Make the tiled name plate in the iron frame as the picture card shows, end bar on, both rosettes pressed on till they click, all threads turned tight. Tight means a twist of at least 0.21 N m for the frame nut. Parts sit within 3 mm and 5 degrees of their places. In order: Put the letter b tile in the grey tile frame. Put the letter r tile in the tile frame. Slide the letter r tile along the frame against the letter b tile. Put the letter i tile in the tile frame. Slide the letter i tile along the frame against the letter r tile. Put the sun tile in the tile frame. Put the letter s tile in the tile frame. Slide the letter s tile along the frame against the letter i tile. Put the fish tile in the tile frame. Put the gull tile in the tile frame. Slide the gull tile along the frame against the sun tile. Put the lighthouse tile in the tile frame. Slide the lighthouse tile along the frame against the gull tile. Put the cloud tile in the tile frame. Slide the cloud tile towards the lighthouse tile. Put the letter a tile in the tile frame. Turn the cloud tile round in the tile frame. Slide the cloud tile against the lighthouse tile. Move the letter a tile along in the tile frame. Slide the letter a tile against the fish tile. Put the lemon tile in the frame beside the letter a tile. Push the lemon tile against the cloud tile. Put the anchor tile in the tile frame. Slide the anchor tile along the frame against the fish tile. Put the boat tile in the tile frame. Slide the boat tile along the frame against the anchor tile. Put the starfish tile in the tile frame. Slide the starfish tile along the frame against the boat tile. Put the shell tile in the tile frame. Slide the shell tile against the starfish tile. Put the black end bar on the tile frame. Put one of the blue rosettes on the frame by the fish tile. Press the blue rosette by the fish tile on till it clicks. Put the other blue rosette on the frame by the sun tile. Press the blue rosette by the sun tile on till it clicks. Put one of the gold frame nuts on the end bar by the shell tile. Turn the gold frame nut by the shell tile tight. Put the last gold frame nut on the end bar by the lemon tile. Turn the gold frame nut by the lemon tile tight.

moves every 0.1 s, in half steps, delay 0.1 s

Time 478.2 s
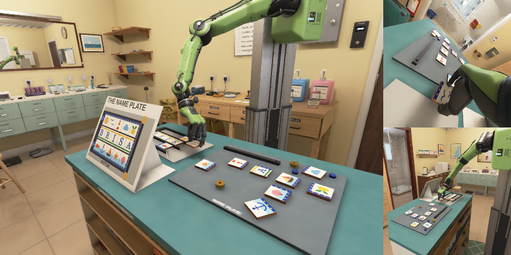C519 R503578432489599487562497422033t516515624i515580625m507545563r490543555e513474490

R507504527507488494500
R510502539507486494500
R514502552508482492500
R514500552508482492500
R510502545506484492500
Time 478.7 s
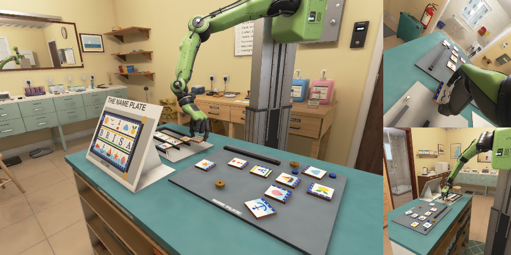C519 R506577442496600492572497430033t515515624i515580625m507545563r490543555e511470491

R504504524
hold
R499508498502500499500
hold
hold
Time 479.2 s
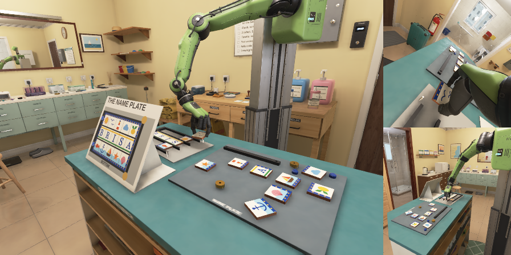C519 R508576449500600494576497436033t514515624i515580625m507545563r490543555e511468491

hold
hold
R498530499498512507500
R496548499495522512500
R498552501493522512500
R500546500493514512500
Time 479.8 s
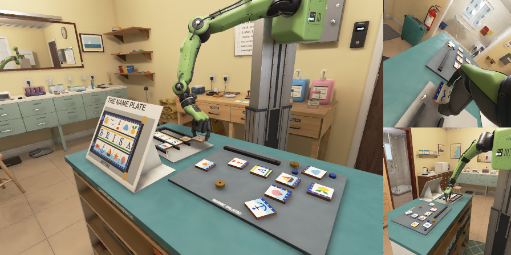C519 R508581449494600493570499429033t514515624i515580625m507545563r490543555e512471494

R502540499491506513500
R501536498491502511500
R499530498492500508500
R499522498495500505500
R498514499
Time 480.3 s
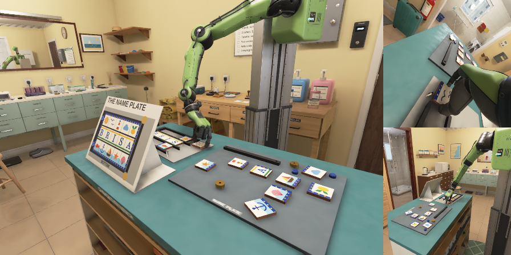C519 R508588449485598487567500426033t514515624i515580625m507545563r490543555e515478501

hold
R499510496
hold
hold
hold
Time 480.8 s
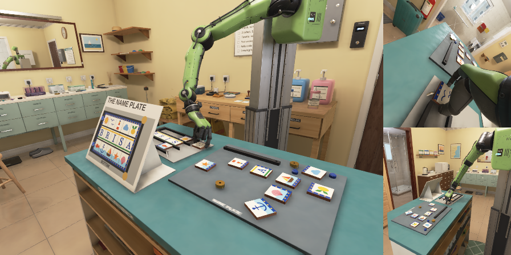C519 R508588449485598486567500426033t514515624i515580625m507545563r490543555e515479501

hold
Rt501507500i501494500
Rt500502500i500498500
Rt500499500i500501500
Rt500498500i500502500
Rt500497500i500503500
Rt500496500i500504500
